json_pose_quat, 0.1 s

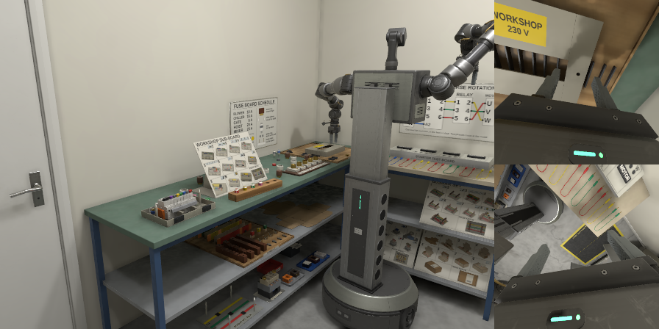R 418 -259 531, 0 0 -100, 90 -44 0, 110. L 470 620 71, 0 0 -100, 99 10 0, 60. Base. Camera -1948 -987 635, 66 71 -25, 73 -69 -1
{"right": {"position": [0.418, -0.259, 0.531], "rotation": [0.001, -0.847, -0.531, 0.002], "gripper": 0.110}, "left": {"position": [0.470, 0.620, 0.071], "rotation": [0.000, -0.669, -0.743, 0.000], "gripper": 0.060}, "base": [0.000, 0.000, 0.000]}

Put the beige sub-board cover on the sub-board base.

{"left": {"position": [0.470, 0.620, 0.063]}}
